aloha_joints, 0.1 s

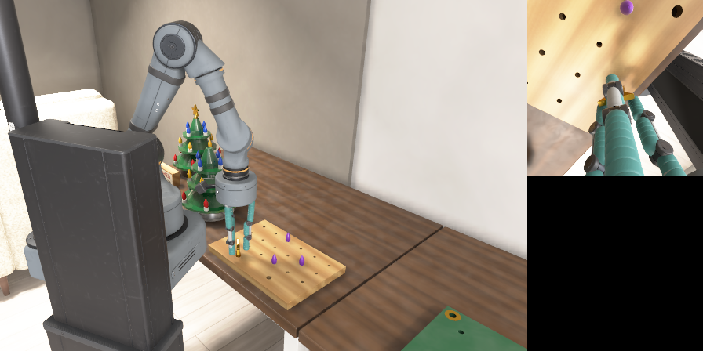R joints -44 118 17 141 -6 25 -44, 238 -120 55, 0 0 -100, -60 -80 0, 33. Torso joints 733. Base. Camera -592 -502 664, 85 32 -41, 36 -93 1
[-0.769, 2.063, 0.305, 2.457, -0.112, 0.440, -0.763, 0.26, 0.733, 0.000, 0.000, 0.000]

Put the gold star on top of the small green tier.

[-0.767, 2.062, 0.304, 2.458, -0.111, 0.439, -0.756, 0.08, 0.733, 0.000, 0.000, 0.000]
